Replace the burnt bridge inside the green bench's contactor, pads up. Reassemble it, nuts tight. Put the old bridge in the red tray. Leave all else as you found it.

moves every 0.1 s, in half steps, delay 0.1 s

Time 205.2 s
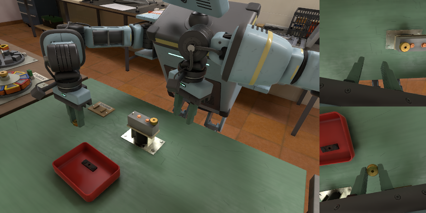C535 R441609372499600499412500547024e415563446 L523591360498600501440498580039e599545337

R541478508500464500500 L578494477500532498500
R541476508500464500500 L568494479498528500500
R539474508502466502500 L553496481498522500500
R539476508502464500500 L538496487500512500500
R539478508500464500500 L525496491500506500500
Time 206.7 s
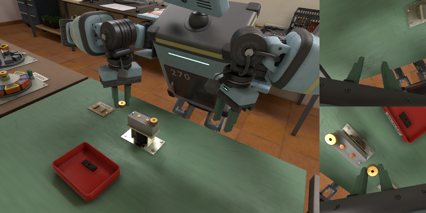C535 R476595379499600499414499449024e424557434 L544589353499600500463499593039e619550340

R531518506500486500500
R516522502e505506493
R506516501e502498498
R502508500
R500504500500500500500
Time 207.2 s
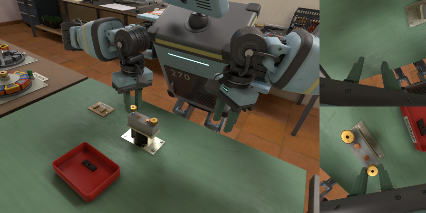C535 R482599380499600499419498442024e425558432 L543589353498600500463499593039e619549340

hold
hold
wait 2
R500502500
R500504502
R500506502
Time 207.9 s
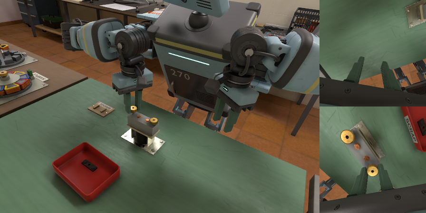C535 R482601380499600499419499442024e425559432 L544589353498600500463499593039e619550340

R500506500
R500506500
R500506500
R500506500
R500508500
R500500500
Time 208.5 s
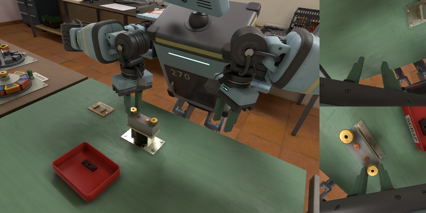C535 R482602380499600499419499442024e424560432 L544589353498600500463499593039e619550340

hold
hold
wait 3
R500500500500506500500
R502502500500544500500
R502502500500586500500
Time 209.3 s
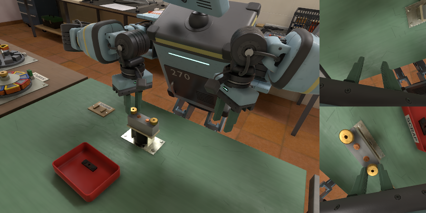C535 R482602380499600499415499447024e425560432 L544589353498600500463499593039e619550340

R502504500498604498500e500492502
R500504500498608498500
R500506500498608498500
R500506500500608498500e500488502
R500506500500606498500
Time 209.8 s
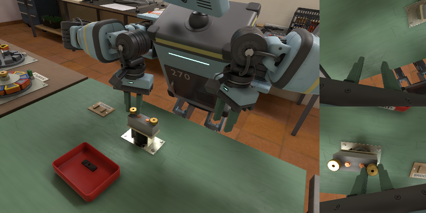C535 R482602380499600498409500541024e425557433 L544589353498600500463499593039e619550340

R498506500500608498500
R498506500500608498500e499488504
R498506500498608498500
R498506500498608498500
R498506502500610498500e499490504
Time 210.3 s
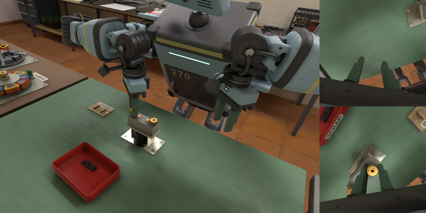C535 R483602380499600498488501599024e425554433 L544589353498600500463499593039e619549340

R498506502500608498500
R498506502500606498500
R498506502500606498500e499486506
R497506504500608498500
R497506504500608498500
